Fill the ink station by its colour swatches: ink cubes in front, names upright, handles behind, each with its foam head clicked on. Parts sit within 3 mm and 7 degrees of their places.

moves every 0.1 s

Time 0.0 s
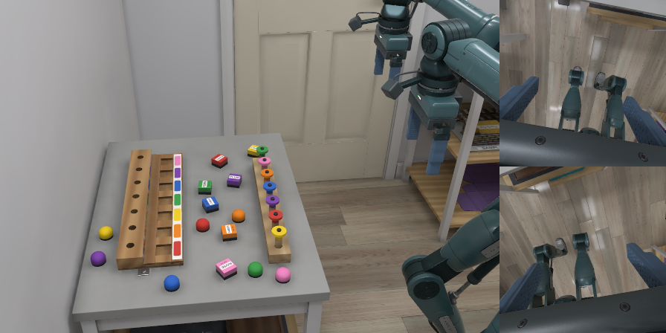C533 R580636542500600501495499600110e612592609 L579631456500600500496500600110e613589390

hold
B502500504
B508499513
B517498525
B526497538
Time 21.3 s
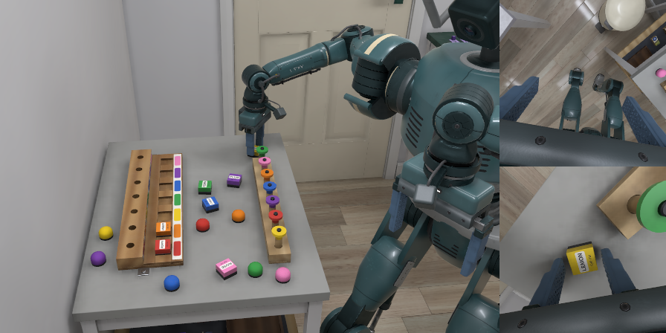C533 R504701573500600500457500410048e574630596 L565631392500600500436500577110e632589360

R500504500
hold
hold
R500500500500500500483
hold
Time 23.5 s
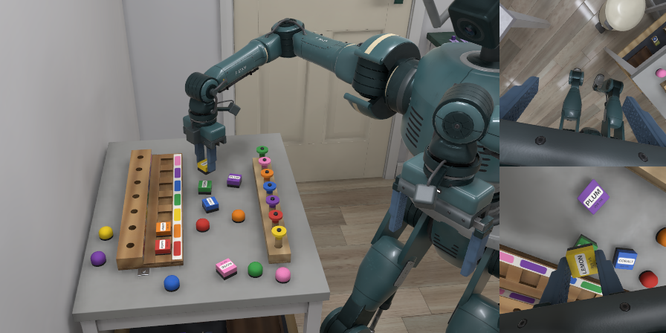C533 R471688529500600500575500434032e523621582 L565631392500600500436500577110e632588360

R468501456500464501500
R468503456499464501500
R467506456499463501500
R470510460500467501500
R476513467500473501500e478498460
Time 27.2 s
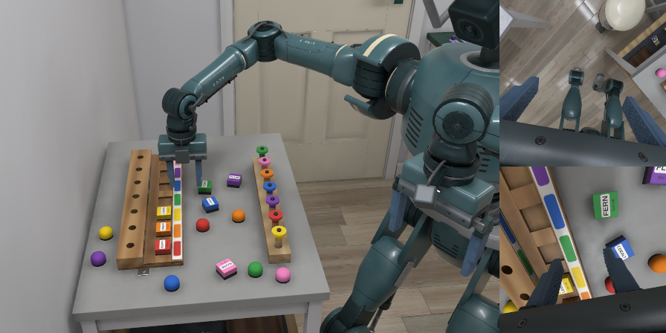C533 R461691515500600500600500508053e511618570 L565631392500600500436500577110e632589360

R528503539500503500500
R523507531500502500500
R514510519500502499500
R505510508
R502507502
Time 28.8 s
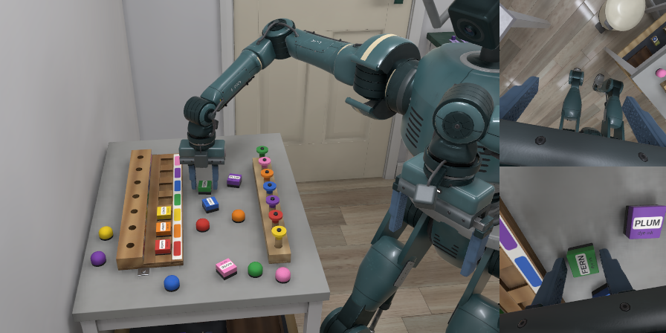C533 R472703529500600500600500499044e521620579 L565631392500600500436500577110e632589360

hold
R500500500500500500483
hold
hold
hold
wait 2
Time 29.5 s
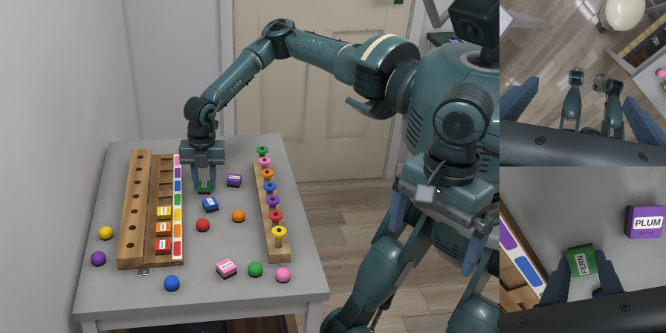C533 R471703529500600500600500499032e521620579 L565631392500600500436500577110e632589360

R500494500
R497487498500499500500
R488482492500498500500
R476482484500496500500
R464486477501494500500
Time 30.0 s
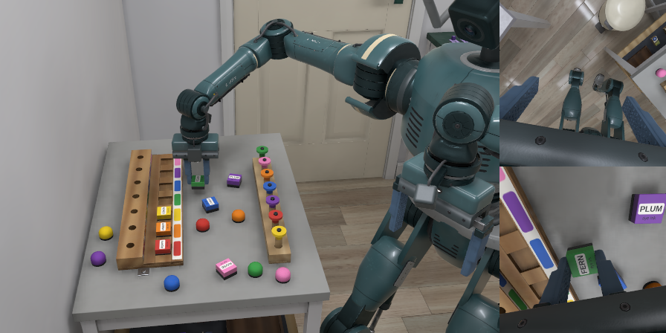C533 R466696526500600500600500503032e517620577 L565631392500600500436500577110e632589360

R458490472500493500500e467493465 Le500500500
R461497474500494501500
R469502480500495501500
R482508489
R492509496500499501500
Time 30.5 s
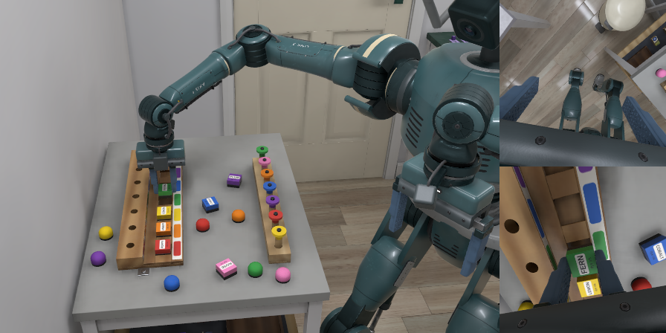C533 R448695514501600500599499513032e503618560 L565631392500600500436500577110e632589360

R498505499
hold
R500500500
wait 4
R501500501
hold
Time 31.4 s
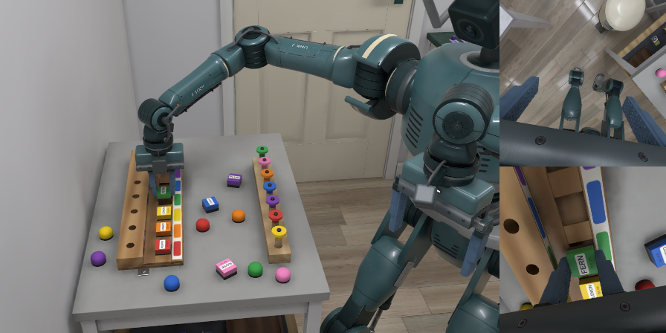C533 R448697514500600500599500513032e503618559 L565631392500600500436500577110e632589360

R500500500
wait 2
R500504500
R500508500
R500509500
R500509500
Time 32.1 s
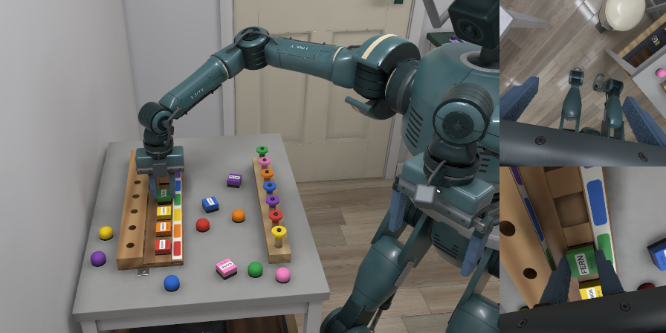C533 R448699514500600500599500513032e503619559 L565631392500600500436500577110e632589360

hold
hold
R500502500
hold
R500500500500500500511
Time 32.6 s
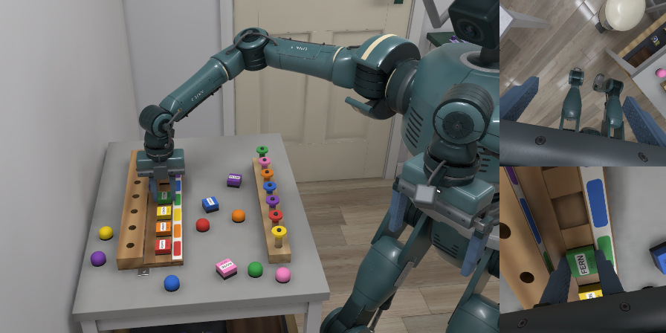C533 R448701514500600500599500513032e503619558 L565631392500600500436500577110e632589360

hold
hold
hold
hold
hold
R500493500500500500510
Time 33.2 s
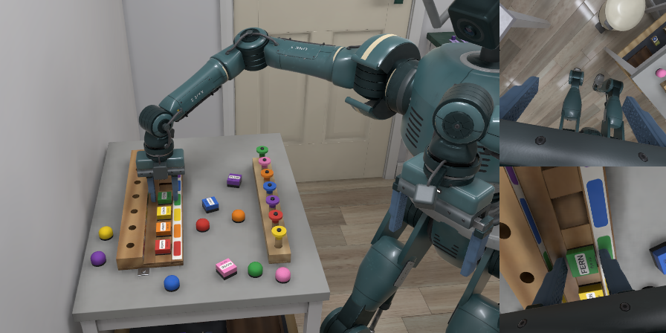C533 R448701514500600500599500513043e503619558 L565631392500600500436500577110e632589360

R502485500
R511481499500497500500
R523482498500494500500
R538486497500490500500
R551492496500487500500
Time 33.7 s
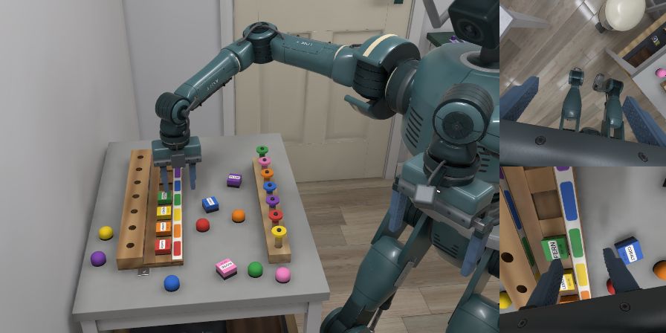C533 R461692513500600500597500524053e508618566 L565631392500600500436500577110e632589360

R551498496500487500500
R543504497500489499500
R526508498500493499500
R512510499500497499500
R504507499
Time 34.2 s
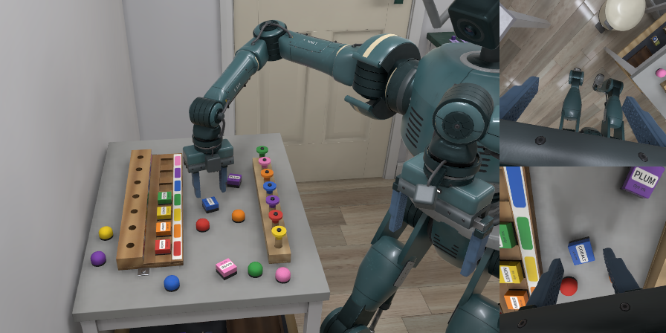C533 R477695511500600500593500538053e514619574 L565631392500600500436500577110e632589360

hold
hold
hold
R499503500500498500500
R498507499500496500500
R498513499
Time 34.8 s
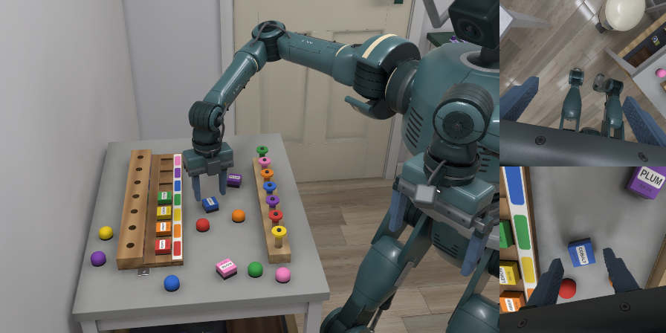C533 R476697511500600500591500541053e514619573 L565631392500600500436500577110e632589360

R499518499500499500491
R500516499
R500510500
R499505500
R500502500
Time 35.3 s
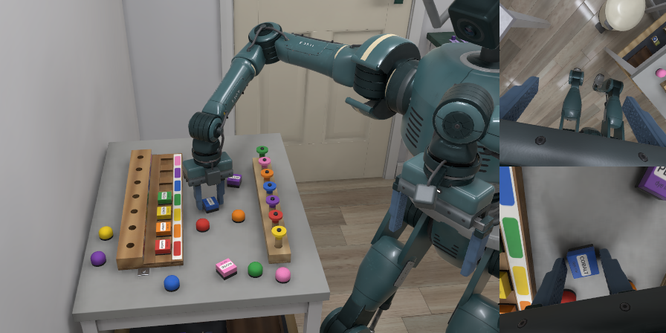C533 R476703511500600500591500541044e512620571 L565631392500600500436500577110e632589360

hold
R500500500500500500483
hold
hold
hold
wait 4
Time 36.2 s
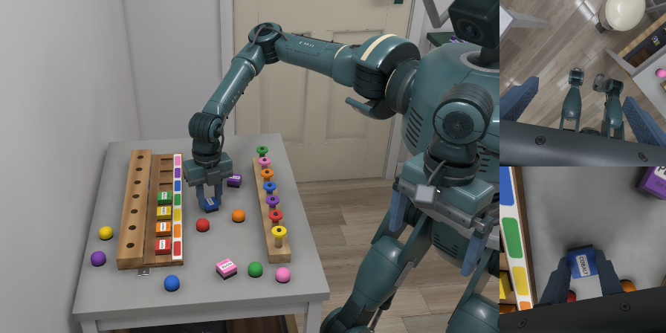C533 R476703511500600500591500541032e512620571 L565631392500600500436500577110e632589360

R500493500500501500500
R499487501500505500500
R495485503500517500500
R491487506500528500500
R489489507500534500500
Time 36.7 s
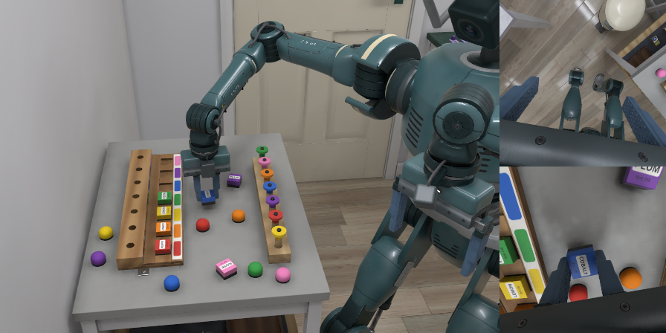C533 R475698512500600500597500525032e513619573 L565631392500600500436500577110e632589360

R489491506500536500500
R489493506500536499500
R489495507500537499500
R489496507501536500500
R489496507501537500500
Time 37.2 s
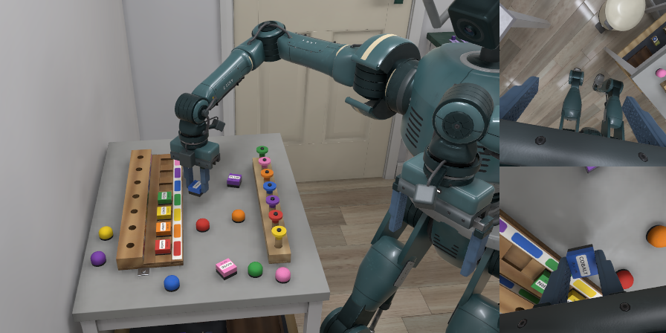C533 R468694515500600500590500457032e513619573 L565631392500600500436500577110e632589360

R489496506500537500500
R489496506500537500500
R489497507500537499500
R489498507500536499500
R489498506500536500500
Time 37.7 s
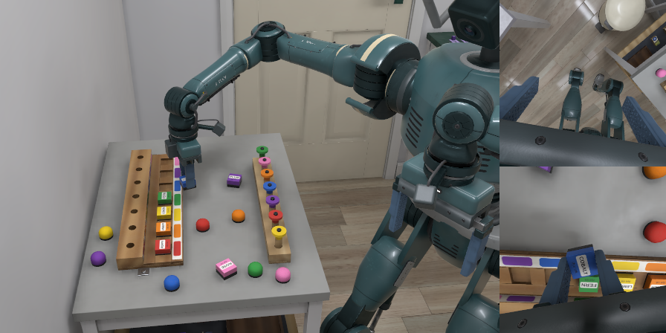C533 R462692519500600500540500409032e513619572 L565631392500600500436500577110e632589360

R489498506500536500500e498496497 Le501500500
R489498507500537500500
R488498506500537500500
R489500507501537499500
R489500506500537499500
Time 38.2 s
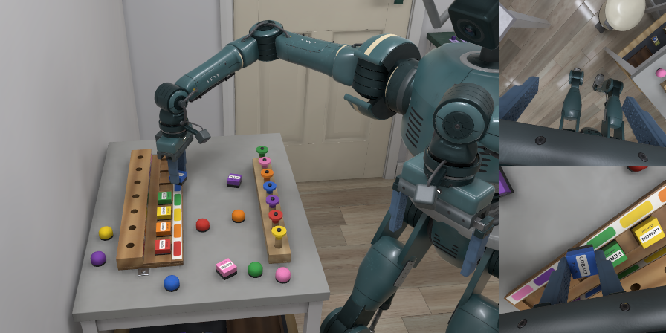C533 R455691523500600500465500406032e511618571 L565631392500600500436500577110e632588360

R489500506500537500500
R489501507500537500500
R489502507500537500500
R489503507500537499500
R488505506500536499500
